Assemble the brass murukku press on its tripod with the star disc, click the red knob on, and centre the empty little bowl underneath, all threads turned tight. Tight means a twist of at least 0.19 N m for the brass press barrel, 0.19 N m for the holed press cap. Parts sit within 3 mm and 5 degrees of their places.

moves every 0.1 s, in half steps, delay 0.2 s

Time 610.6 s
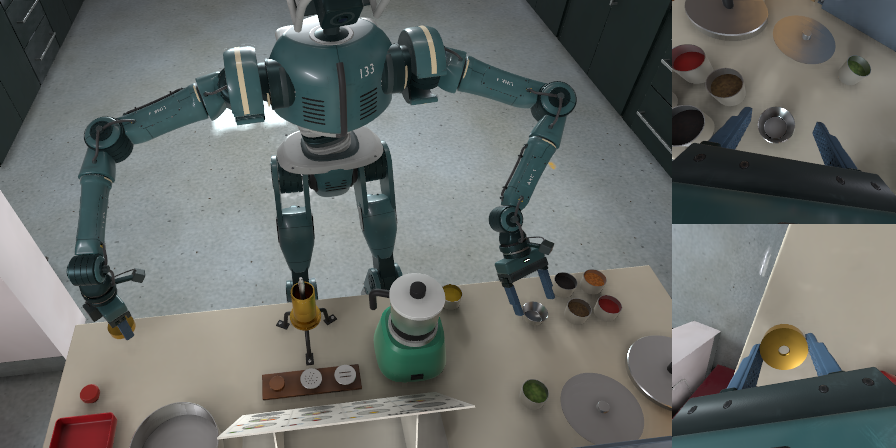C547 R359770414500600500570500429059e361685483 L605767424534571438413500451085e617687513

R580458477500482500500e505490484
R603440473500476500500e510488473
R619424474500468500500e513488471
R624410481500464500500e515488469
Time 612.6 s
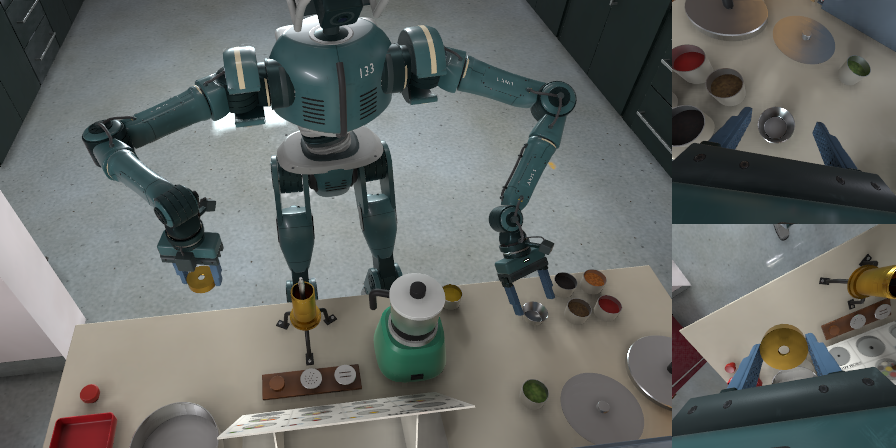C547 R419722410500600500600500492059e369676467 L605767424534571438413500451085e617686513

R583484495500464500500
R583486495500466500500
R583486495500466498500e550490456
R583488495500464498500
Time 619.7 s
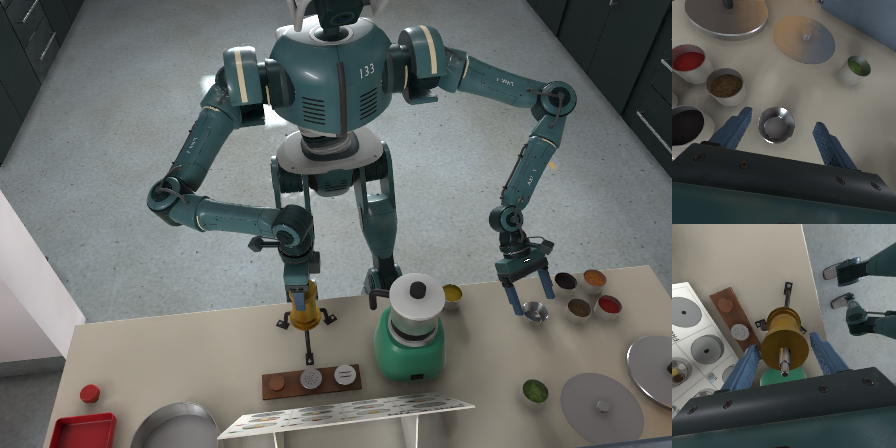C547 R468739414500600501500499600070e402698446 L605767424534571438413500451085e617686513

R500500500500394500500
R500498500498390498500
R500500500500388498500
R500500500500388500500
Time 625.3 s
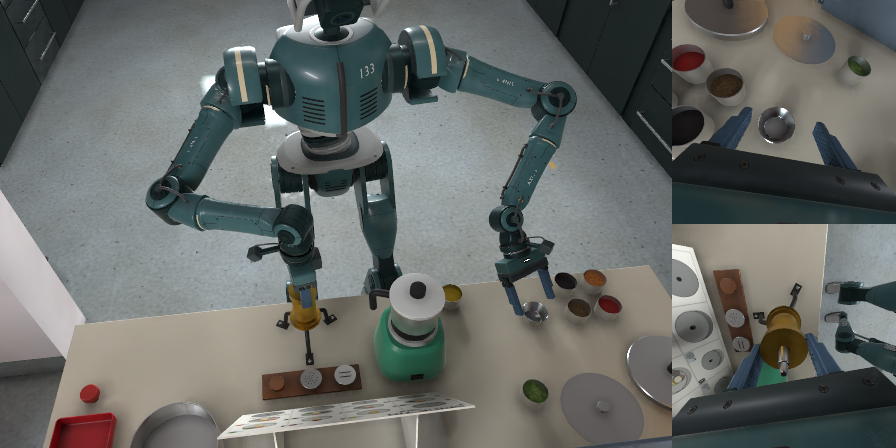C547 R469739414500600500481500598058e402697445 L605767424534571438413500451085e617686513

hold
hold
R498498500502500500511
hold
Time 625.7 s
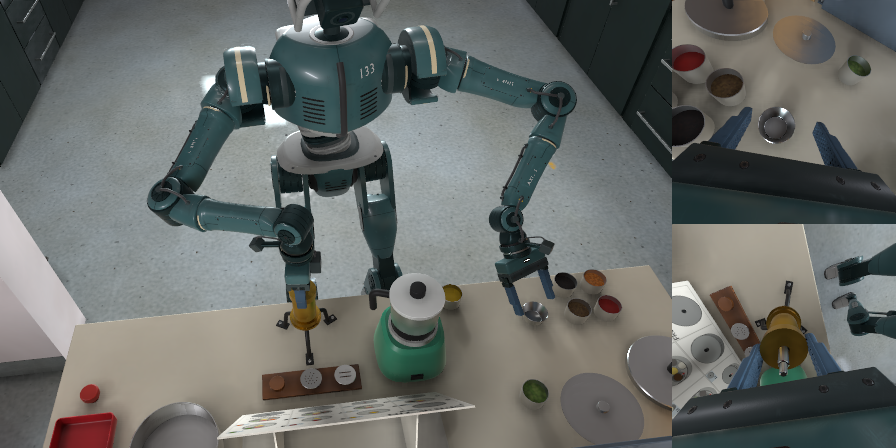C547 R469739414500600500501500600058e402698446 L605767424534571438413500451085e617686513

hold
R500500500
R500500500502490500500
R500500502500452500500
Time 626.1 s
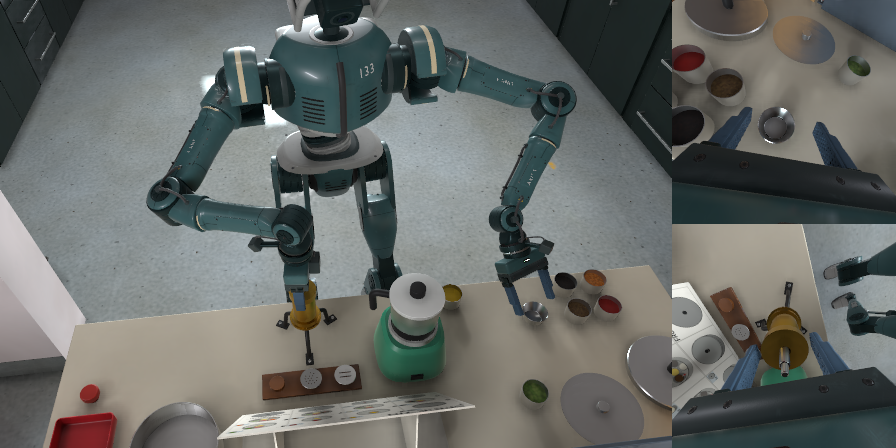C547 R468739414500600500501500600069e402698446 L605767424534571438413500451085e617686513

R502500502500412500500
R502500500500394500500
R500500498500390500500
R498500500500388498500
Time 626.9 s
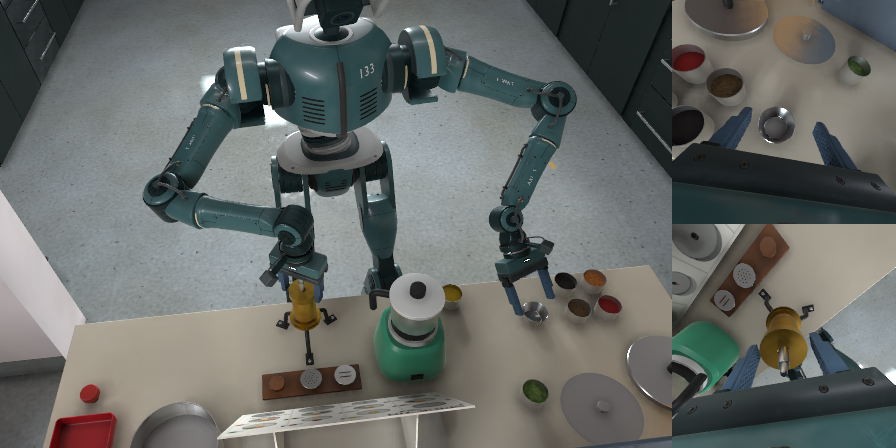C547 R468739414499600500405499531069e401694445 L605767424534571438413500451085e617686513

R500500500500388500500
R500500500500388498500
R500500500500390498500
R500500500500388498500
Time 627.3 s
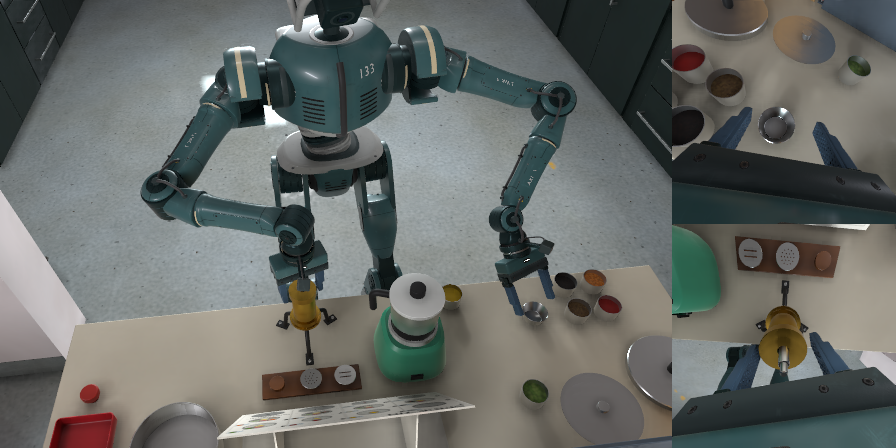C547 R468739414499600500413499451069e401692444 L605767424534571438413500451085e617686513

R500500500500388498500
R500500500498388500500
R500500500498390500500
R500500500500390500500
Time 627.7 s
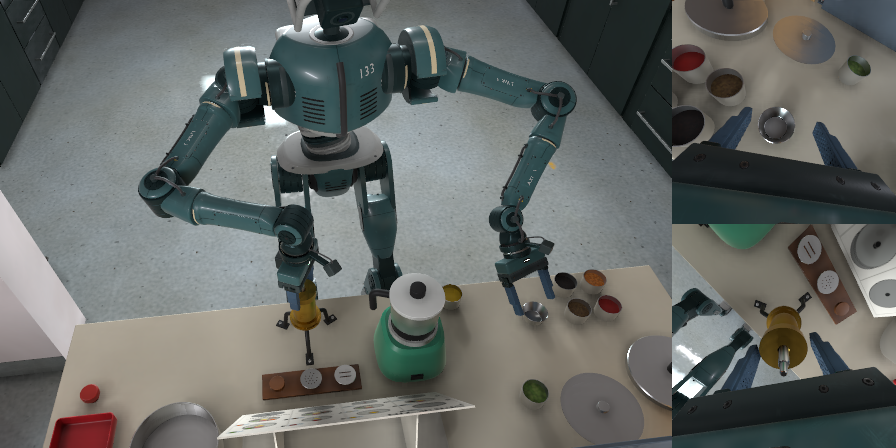C547 R468739414499600500478500403069e400690444 L605767424534571438413500451085e617686513

R500500500500388498500e498484498
R500500500500388498500
R500500500500388500500
R500500500500388500500
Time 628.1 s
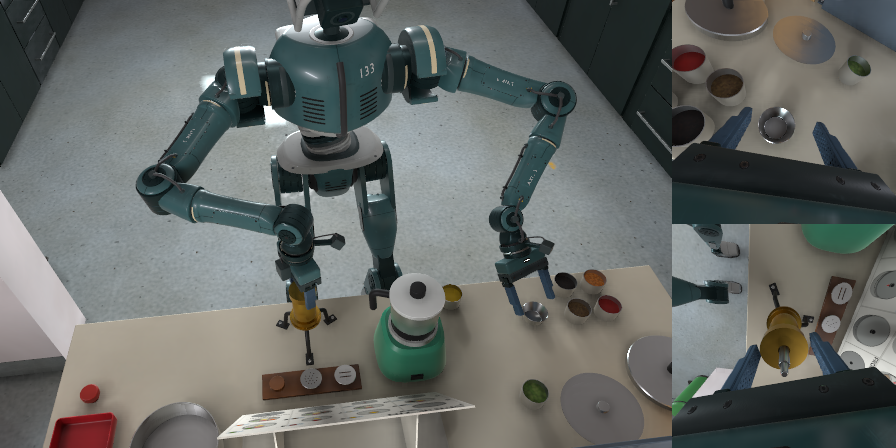C547 R468739414500600499557499418069e400687443 L605767424534571438413500451085e617686513

R500500500500388500500
R500500500500390500500
R500500500500390498500
R500500500500390498500
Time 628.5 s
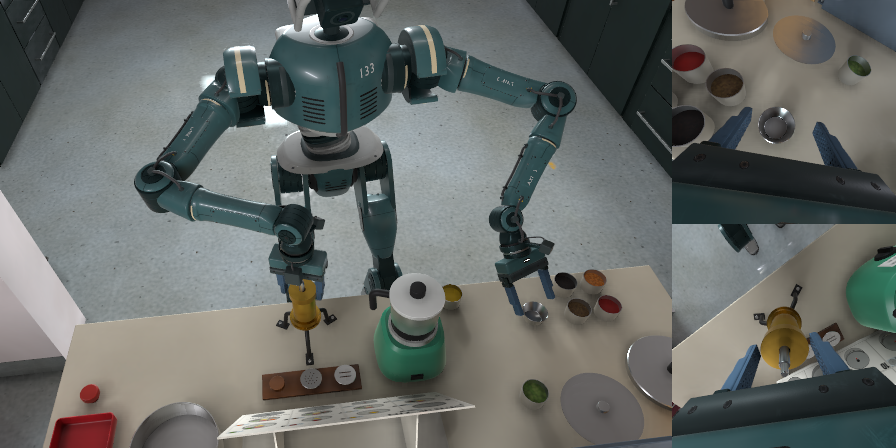C547 R468739414500600500599500486069e399685443 L605767425534571438413500451085e617686513

R500500500500396500480
R500500500500434500500
R500500500500476500500
hold
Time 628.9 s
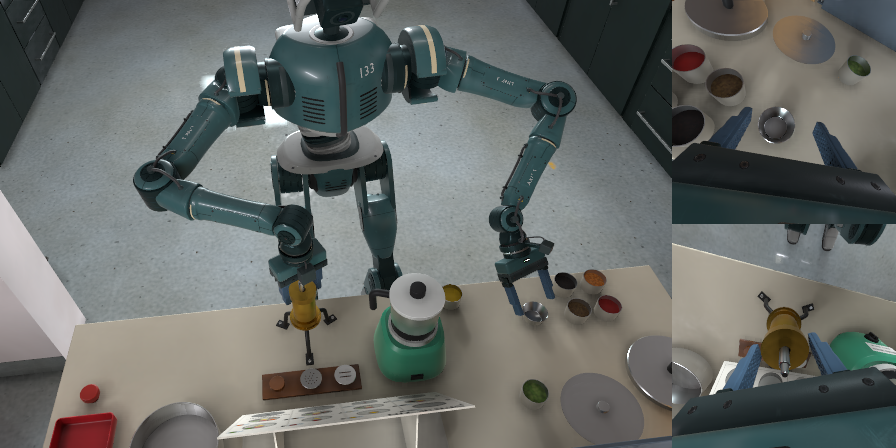C547 R468739414500600500581500559062e399684443 L605767424534571438413500451085e617686513

R500500500500508500500
R500500500500546500500
R500500500500588502500
R500500500500608502500
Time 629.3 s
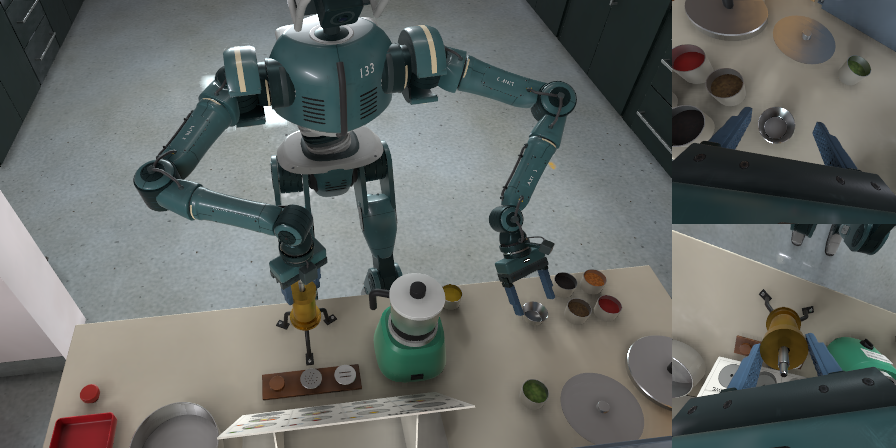C547 R468739414500600500582500557059e399684443 L605767424534571438413500451085e617686513

R498500500500612502500
R498500500500612502500
R498500500500612502500
R498500500502612502500
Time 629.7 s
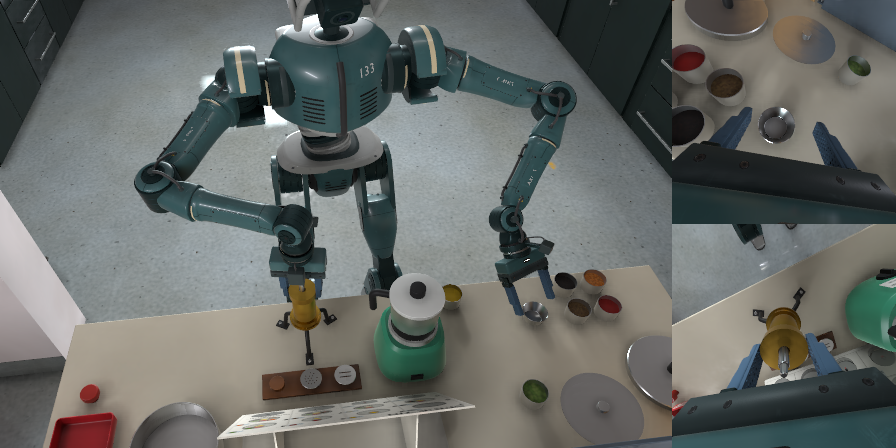C547 R468739414501600500598499482059e399686443 L605767424534571438413500451085e617686513

R498500500502612502500
R498500500502612502500
R498500500502612502500e502498498
R498500500502612502500
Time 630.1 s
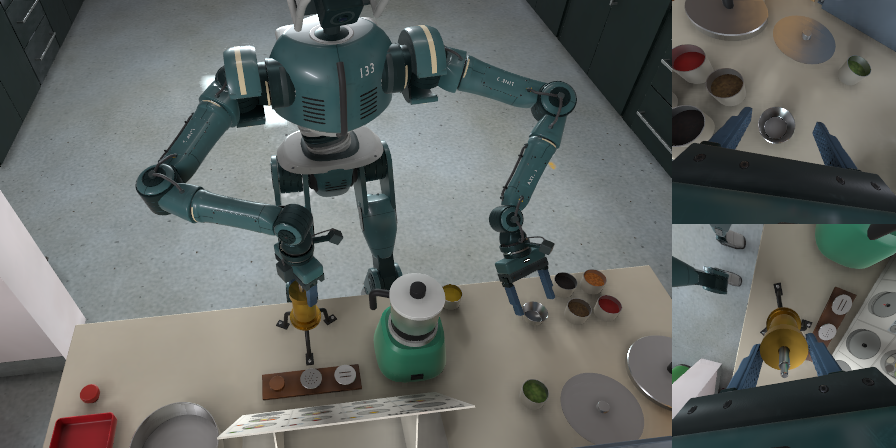C547 R469739414501600499553499415059e399688444 L605767425534571438413500451085e617686513

R498500500502610502500
R496500500504610502500
R498500500504612500500
R498500500502614500500
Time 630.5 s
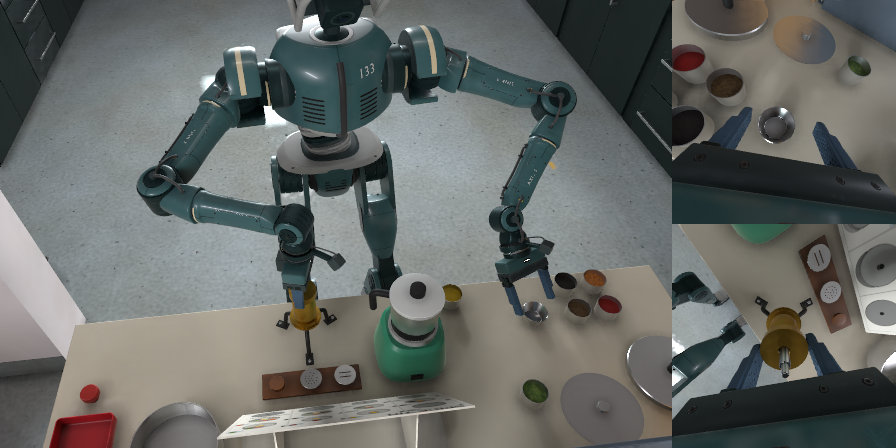C547 R469739414499600498474498403059e400688444 L605767424534571438413500451085e617686513

R498500500502612500500
R498500500502612500500
R498500502502612500500
R498500500502612500500
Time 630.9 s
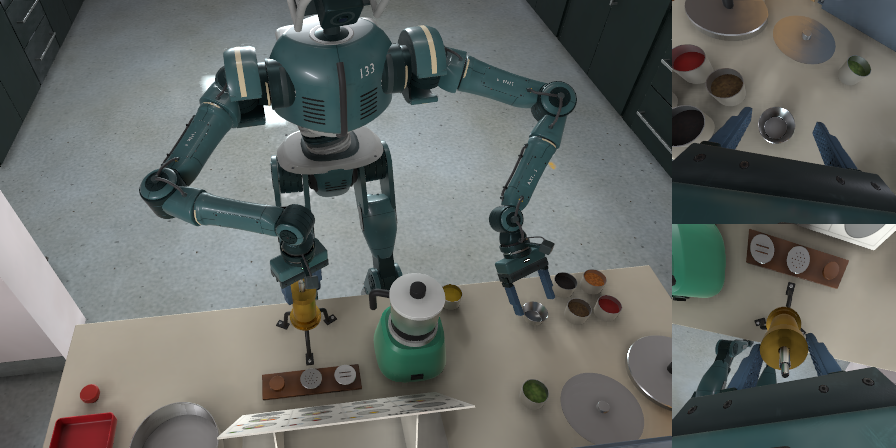C547 R468739414499600499411499454059e401691444 L605767424534571438413500451085e617686513

R498500500502612500500
R498500500500612500500
R498500500500612500500
R498500500500612500500
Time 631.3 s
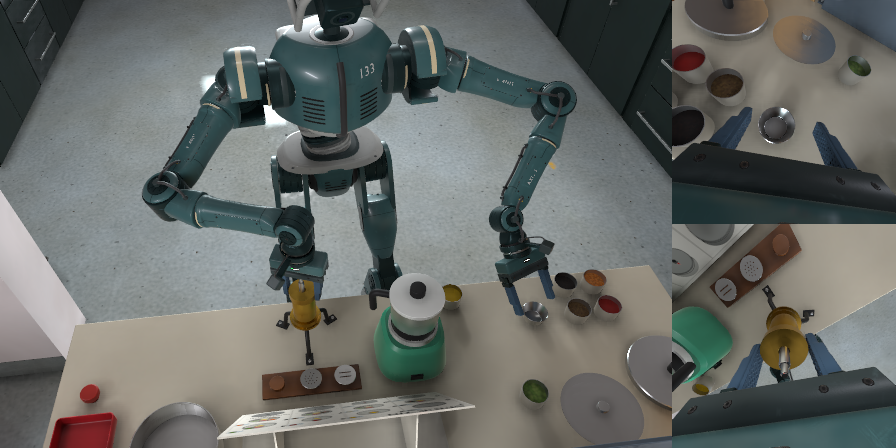C547 R468740414499600500406499534059e401693444 L605767425534571438413500451085e617686513

R498500500500610502500
R498500500502612502500
R498500500502606500500
R502500500502568500500
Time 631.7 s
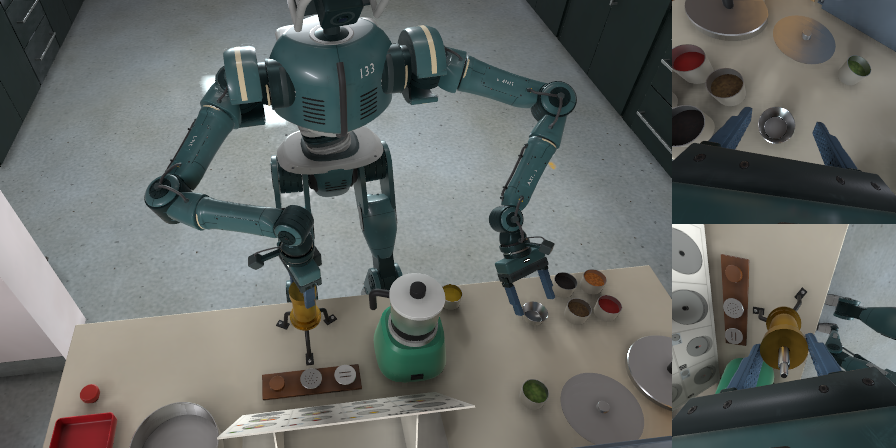C547 R468740414500600500461500592059e401696445 L605767425534571438413500451085e617686513

R502498500502528502500
hold
hold
R500500500500502498515
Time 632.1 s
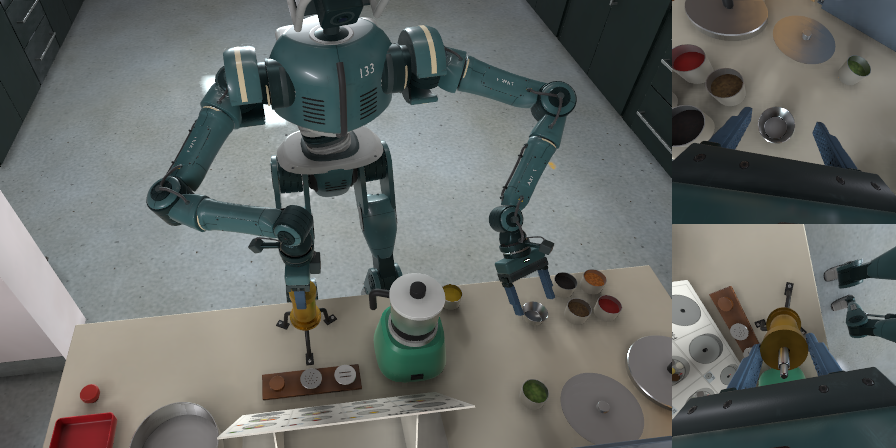C547 R468740414499600500499500600060e402698446 L605767424534571438413500451085e617686513

hold
R500500500
hold
hold
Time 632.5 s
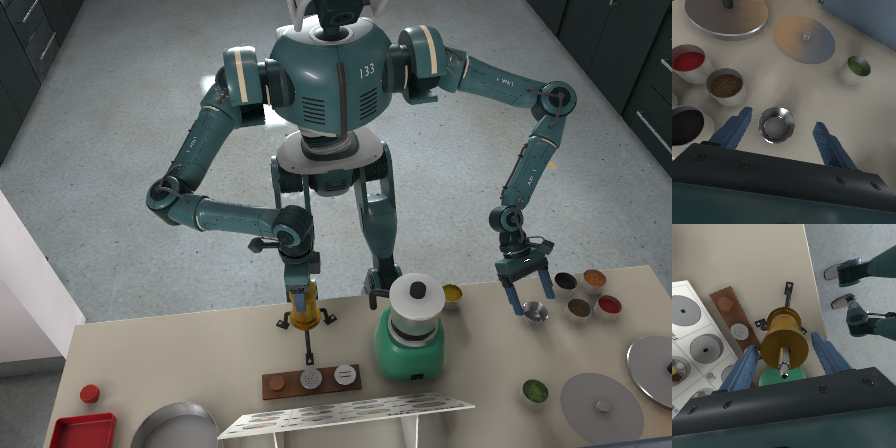C547 R468740414500600500500500600074e402698446 L605767424534571438413500451085e617686513

hold
R500470500
R498442500500500502490
R486428495498498502500e493458489
R467438489498494502500e476448496
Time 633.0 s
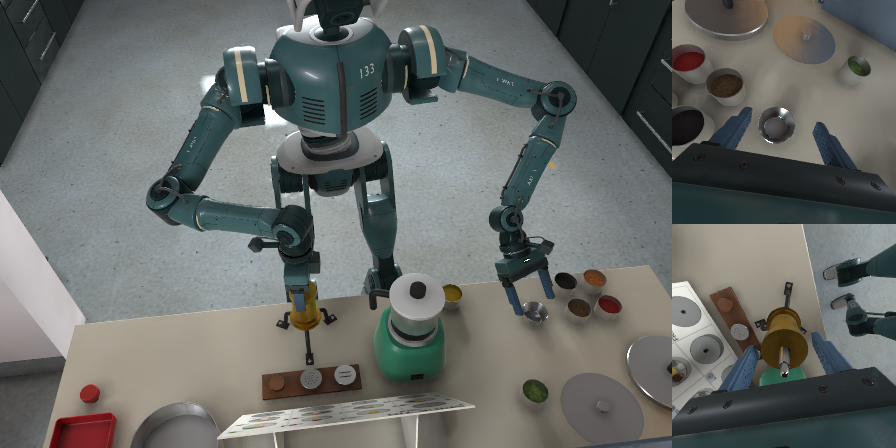C547 R468737414500600501500499600074e402697445 L605767424534571438413500451085e617686513

R436474478493486505500e451462514
R412512470489478507500
R401534467487474509500
R401538465487474511500
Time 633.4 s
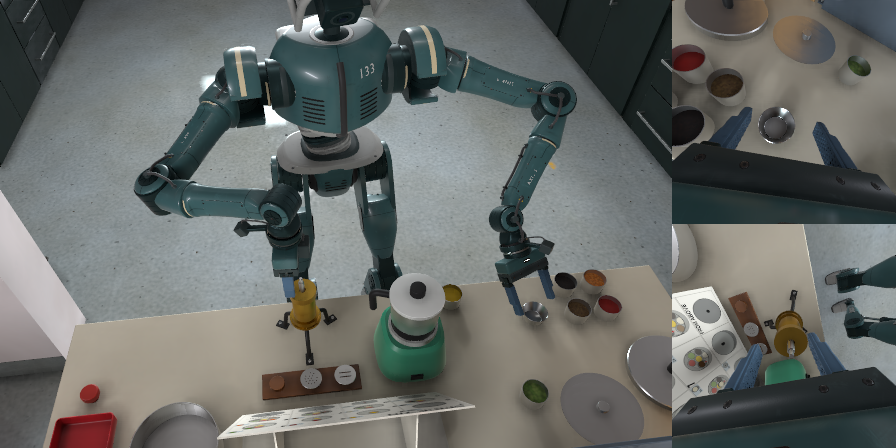C547 R461726411498600497495502600064e397688445 L605767424534571438413500451085e617686513

R401538465487474511500
R401538465487474511500
R403538467487474513500
R403538467487476513500
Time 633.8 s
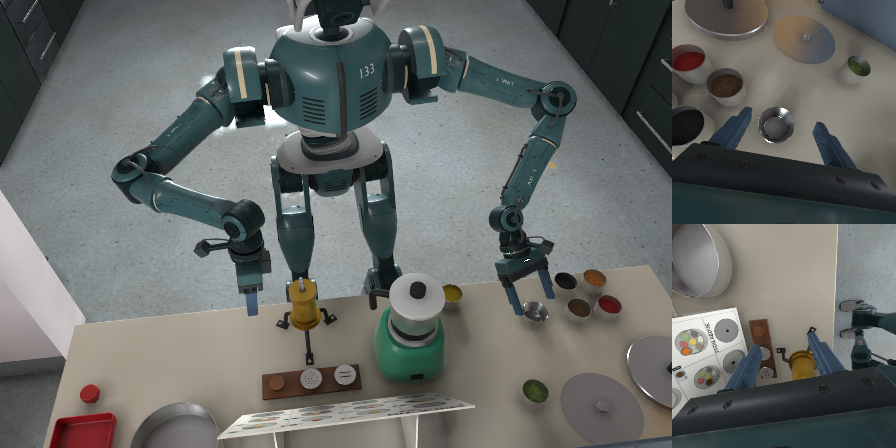C547 R439733404492599487475510596064e383688454 L605767425534571438413500451085e617686513

R401538465489476513500
R401538465489474515500
R401538465489474515500
R403536465489476515500
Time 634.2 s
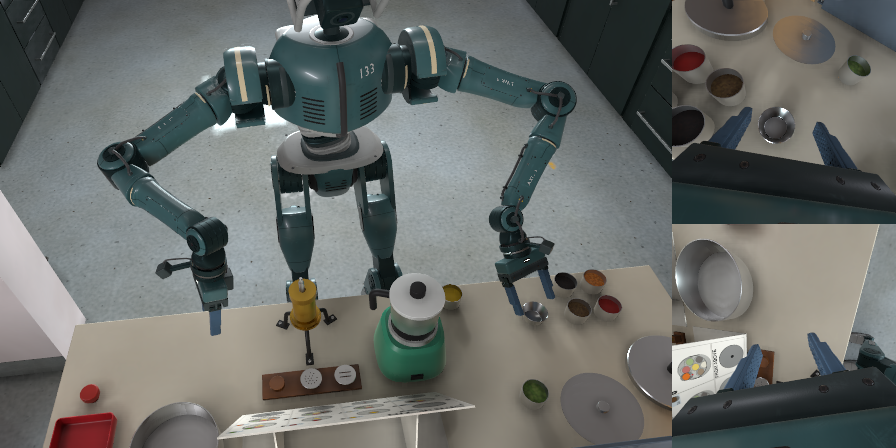C547 R418741397486596477457515589064e373687463 L605767425534571438413500451085e617686513

R403536465488476517500
R403538467490476517500
R403536467490476517500
R401536465490478519500
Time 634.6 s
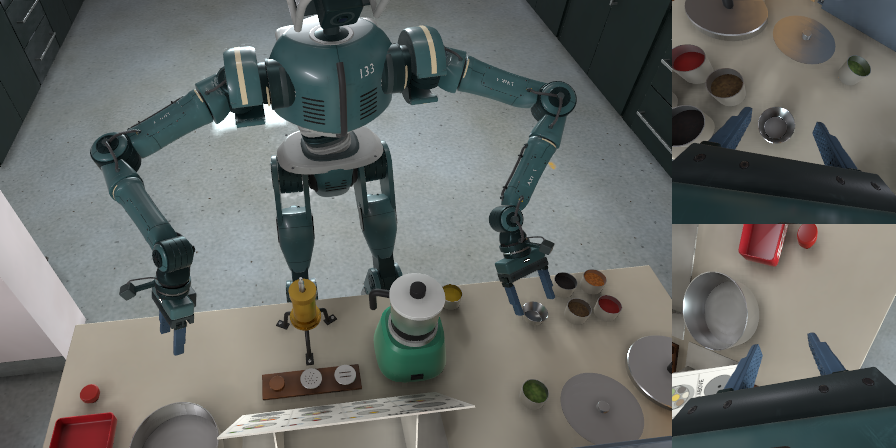C547 R396749389480592466439515578064e368687470 L605767425534571438413500451085e617686513

R403538465490478519500
R403538465490478519500
R403536467490478519500
R406534468492480519500
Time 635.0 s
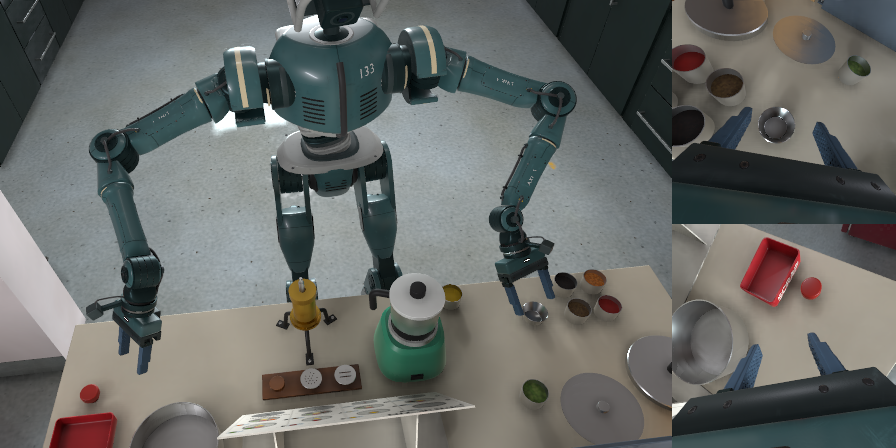C547 R375757382474587457425510565064e366688474 L605767425534571438413500451085e617686513

R424528473494484518500
R447522481495488512500
R473510490495494506500
R492502495498498502500
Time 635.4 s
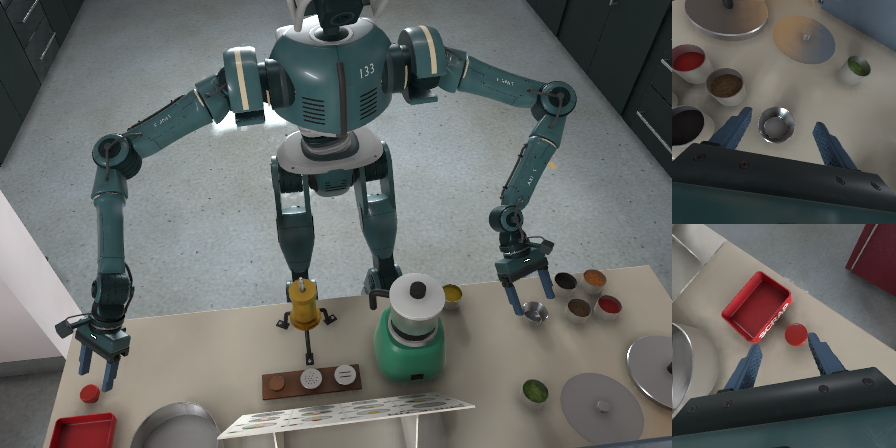C547 R355764376469580449415501552064e367691473 L605767424534571438413500451085e617686513

hold
hold
hold
hold
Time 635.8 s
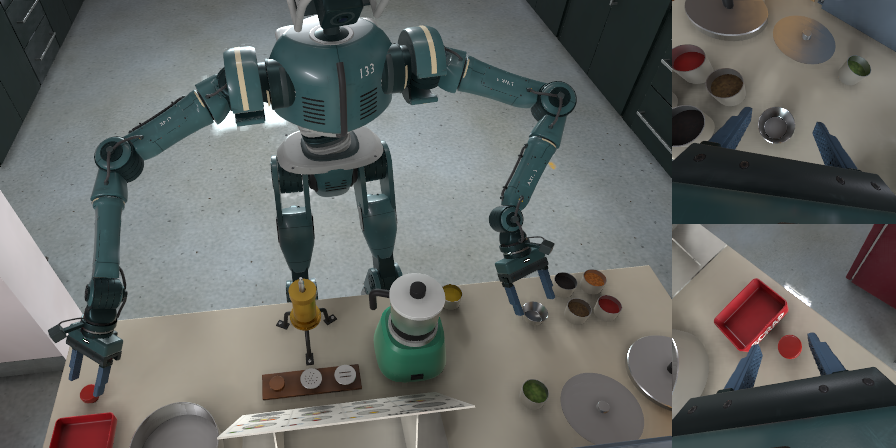C547 R351766375469579447413500550064e368692473 L605767424534571438413500451085e617686513

hold
R494518497500500500490e507502491
R488536497
R490540497
R494536499
R498528500500500498500
